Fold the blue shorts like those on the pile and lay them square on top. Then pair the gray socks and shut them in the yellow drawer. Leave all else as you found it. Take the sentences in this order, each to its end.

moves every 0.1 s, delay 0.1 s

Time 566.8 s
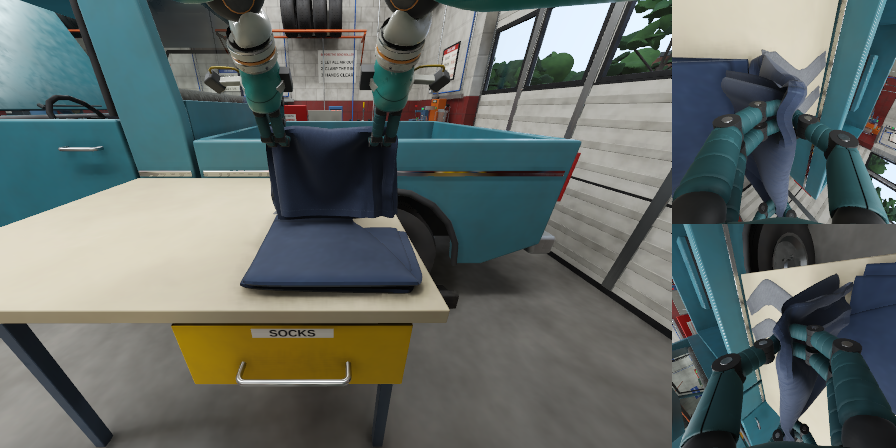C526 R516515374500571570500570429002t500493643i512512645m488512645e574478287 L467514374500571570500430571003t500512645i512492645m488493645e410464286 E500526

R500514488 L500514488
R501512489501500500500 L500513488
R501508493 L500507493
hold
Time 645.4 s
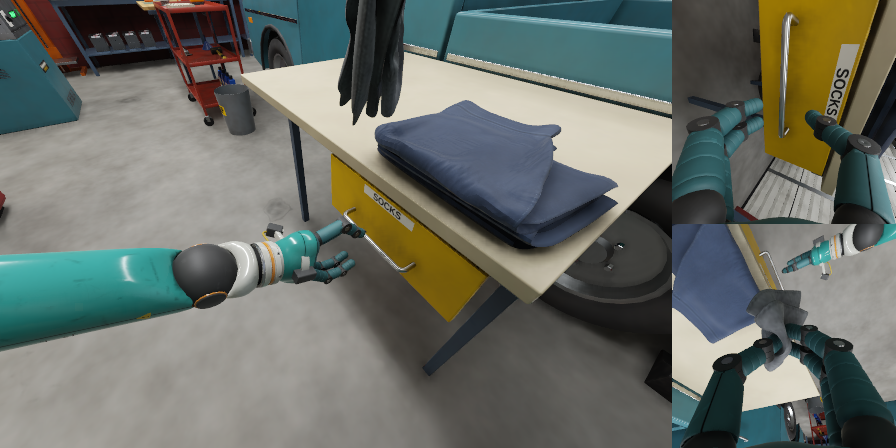C546 R506488330497599514403500477000t500492645i512508647m488507647e576451301 L500586320576541550534409522047t500532645i512469647m488469647e409521250 E489546

L500500500
Lt500496500i500504500m500505500
L504503503t500495500i500505500
L508505507t500499500i500501500m500501500
L510506509t500492498i500507498m500507498
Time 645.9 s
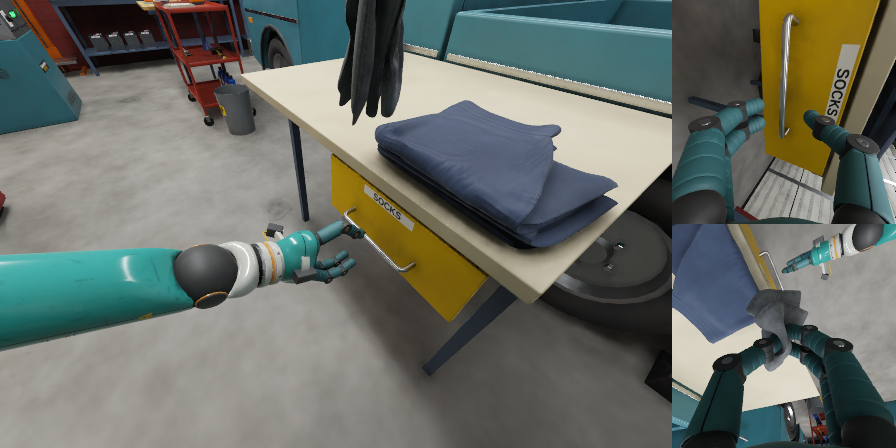C546 R506488330497599514403500477000t500492645i512508647m488507647e576451301 L502587321576541550534409522040t500529646i512472647m488473647e412521251 E489546

L510506509t500499500i500501500m500501500
L510507508t500493499i500506499m500506499
L509506508t500502501i500499501m500498501
L509506508
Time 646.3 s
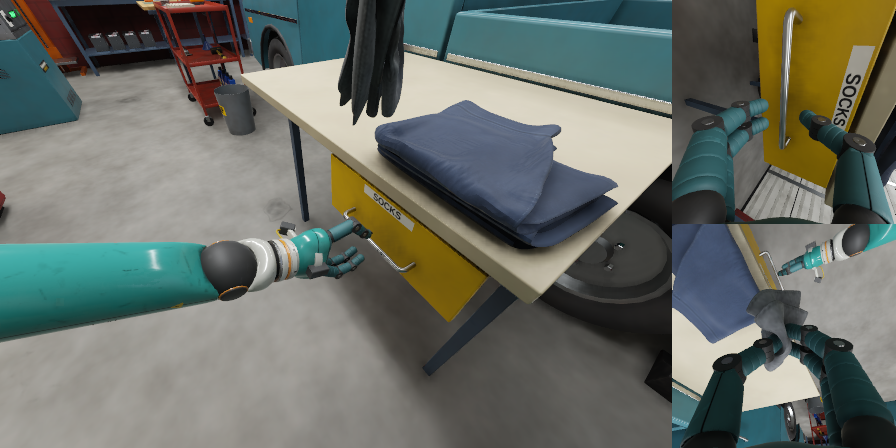C546 R506488330497599514403500477000t500492645i512508647m488507647e576451301 L506590324576541550534409522032t500525645i512476646m488476646e419521255 E489546

L510506508
L510506508t500501500m500499500
L509506508
hold
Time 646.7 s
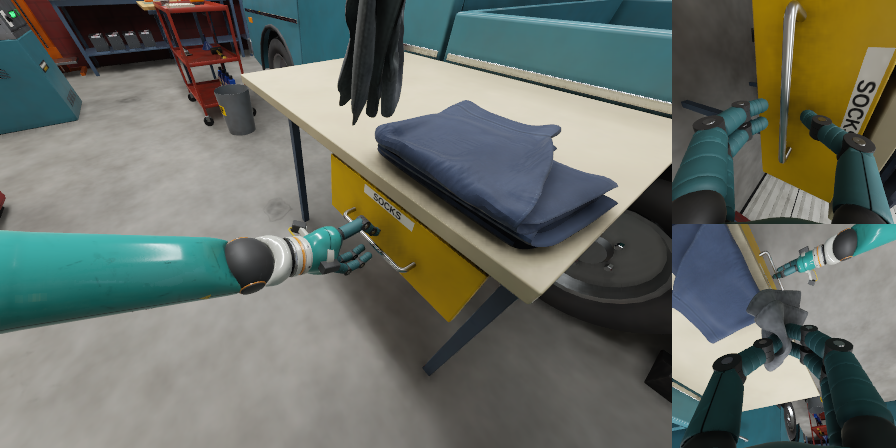C546 R506488330497599514403500477000t500492645i512508647m488507647e576451301 L510593328576541550534409522036t500527645i512475647m488474647e428521257 E489546

hold
L500500500
hold
hold
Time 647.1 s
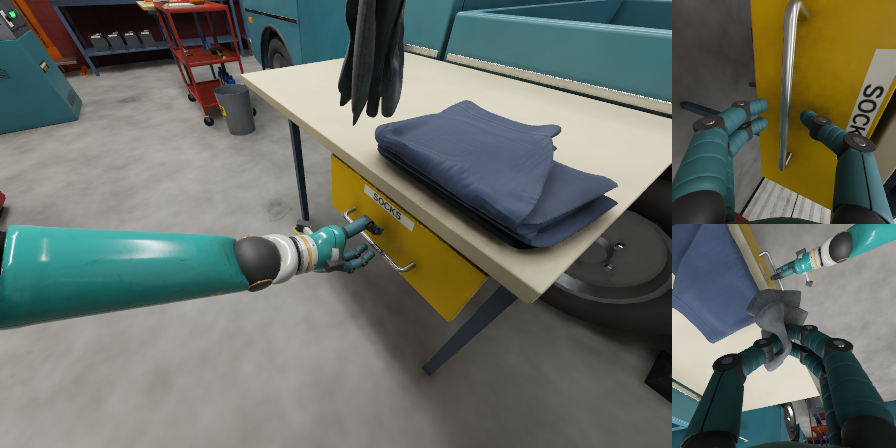C546 R506488330497599514403500477000t500492645i512508647m488507647e576451301 L511593329576541550534409522036t500527645i512475647m488474647e428521258 E489546

Lt500497500i500504500m500504500
Lt500495500i500505500m500505500
Li500505500m500505500
Lt500495500i500505500m500505500
Lt500495500i500505500m500505500
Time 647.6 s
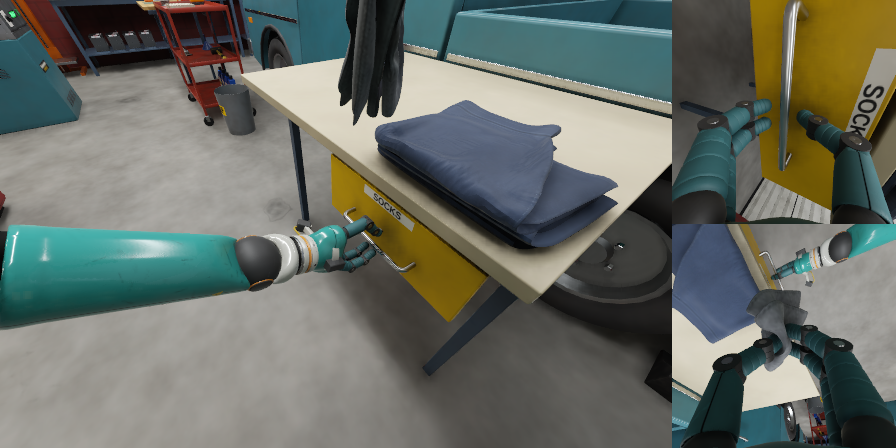C546 R506488330497599514403500477000t500492645i512508647m488507647e576451301 L511593329576541550534409522026t500522645i512480647m488479647e428521258 E489546

Lt500495500i500505500m500505500
Lt500495500i500505500m500505500
Lt500495500i500505500m500506500
Lt500495500i500505500m500506500
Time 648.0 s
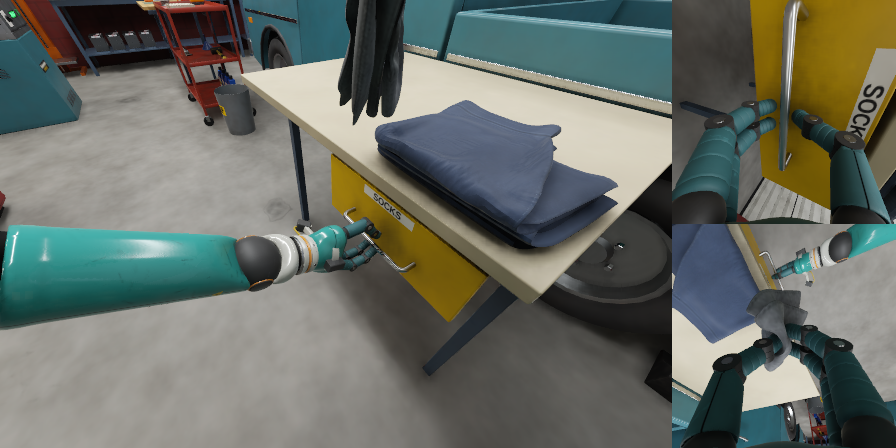C546 R506488330497599514403500477000t500492645i512508647m488507647e576451301 L511593329576541550534409522015t500517645i512485647m488484647e428521258 E489546

Lt500495500i500505500m500506500
Lt500495500i500506500m500506500
Lt500501500i500506500m500506500
Lt500501500i500506500m500506500
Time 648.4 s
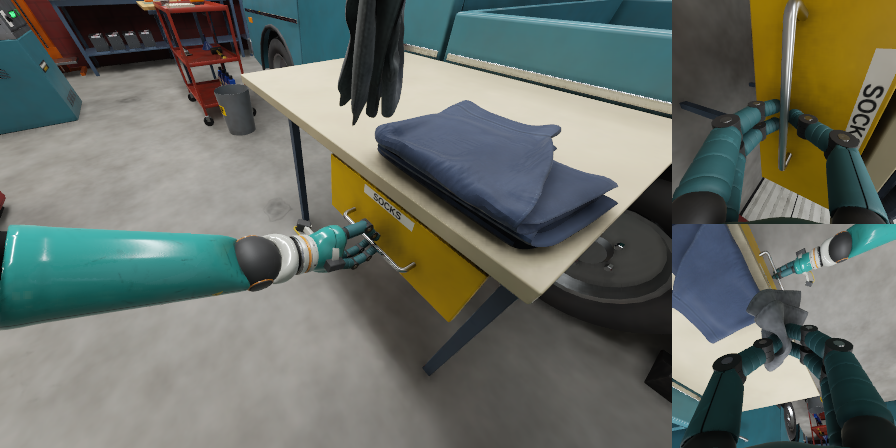C546 R506488330497599514403500477000t500492645i512508647m488507647e576451301 L511593329576541550534409522005t500513646i512491647m488492648e428521258 E489546

Lt500494498i500504498m500504498
L500500500t500481492i500511494m500512494
Lt500471484i500519489m500519489
Lt500471481i500522487m500523486
L498501499500500500500t500473482i500523487m500524486
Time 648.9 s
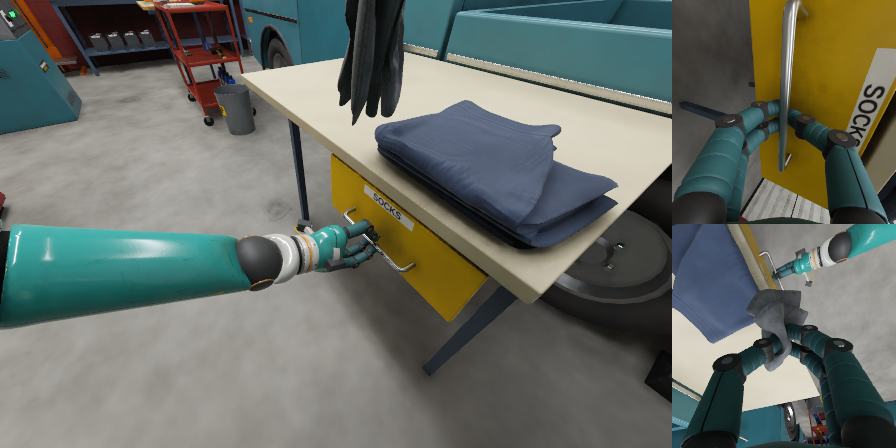C546 R506488330497599514403500477000t500492645i512508647m488507647e576451300 L512593329576541550534409522000t500508644i512493646m488493647e429521258 E489546

Lt500476485
Lt500478487m500520489
Li500519490
hold
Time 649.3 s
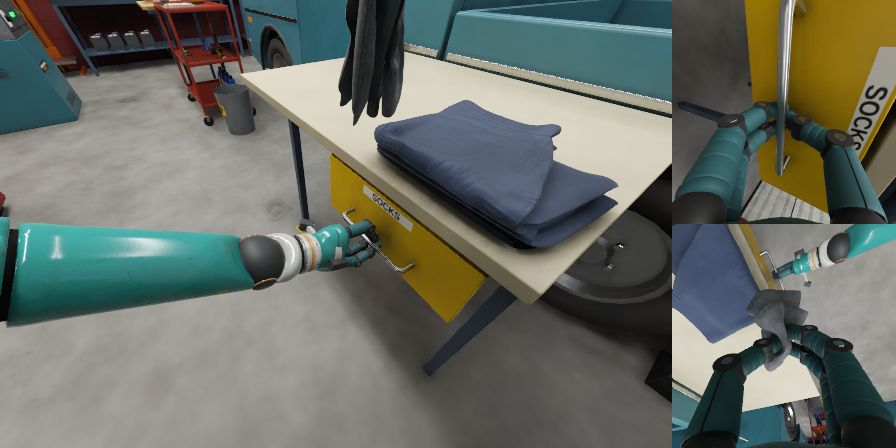C546 R506488330497599514403500477000t500492645i512508647m488507647e575451300 L512593329577540550534408522000t500504643i512497645m488497645e430521258 E489546

hold
hold
hold
Lt500478486i500520488m500521488
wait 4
L493500496
L491501495
L490501494
L489501494
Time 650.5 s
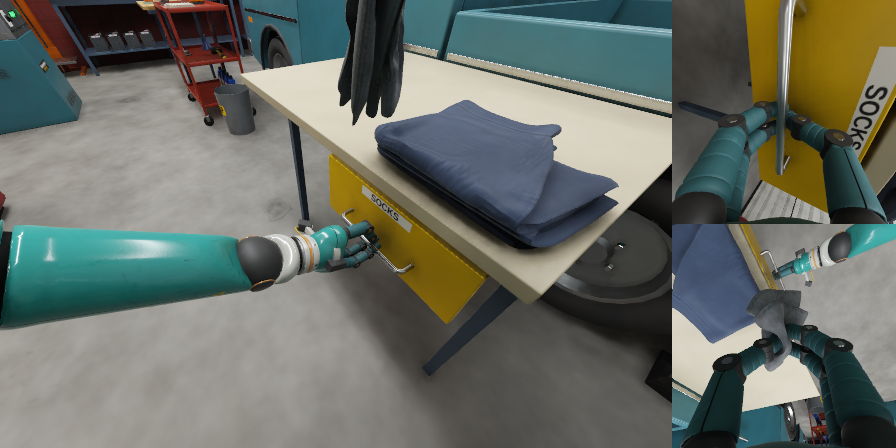C546 R506488330497599514403500477000t500492645i512508647m488507647e575451300 L511593329577540550534408522000t500504643i512497645m488497645e429521257 E489546

L487501493
L486500492
L485500492
L485501491
